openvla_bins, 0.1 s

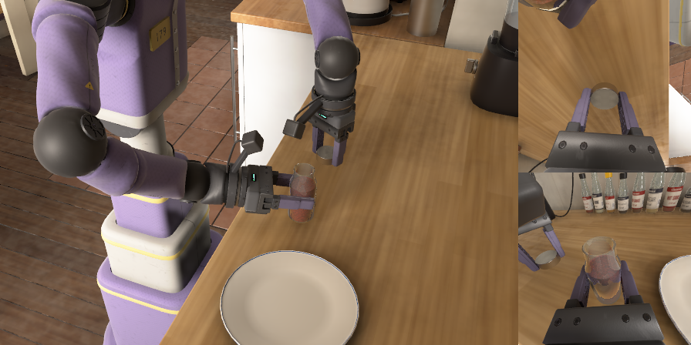R 71 31 833, 99 10 11, 2 63 -78, 38. L 118 -35 916, 0 78 63, -63 -49 60, 37. Camera 618, 0 -77 -63

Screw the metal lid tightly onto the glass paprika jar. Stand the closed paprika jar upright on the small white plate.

125 123 132 128 128 128 1 124 118 114 128 123 123 104
